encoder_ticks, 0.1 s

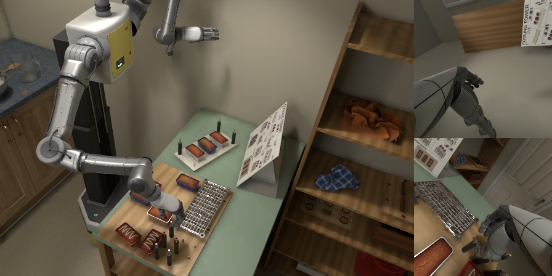R joints 2 57 -7 99 51 -54 9, 562 -555 135, -1 0 -100, 100 9 -1, 32, tips 15 26 134, 25 74 136, 6 75 135, -12 75 131. L joints 144 24 -128 139 -107 101 -72, 456 230 515, 31 88 -37, -92 18 -35, 104, tips 9 10 133, 25 -112 135, 6 -113 135, -11 -113 131. Torso joints 931. Camera 836 -1297 1245, -16 74 -66, 96 27 7
2069,2697,1967,3177,2632,1429,2149,32,15,26,134,25,74,136,6,75,135,-12,75,131,3682,2322,587,3631,827,3198,1223,104,9,10,133,25,-112,135,6,-113,135,-11,-113,131,931

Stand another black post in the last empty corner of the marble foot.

2069,2695,1966,3174,2630,1432,2148,32,15,26,134,25,75,136,6,75,135,-11,74,131,3683,2322,588,3631,828,3198,1223,104,9,10,133,25,-112,135,6,-113,135,-11,-113,131,931
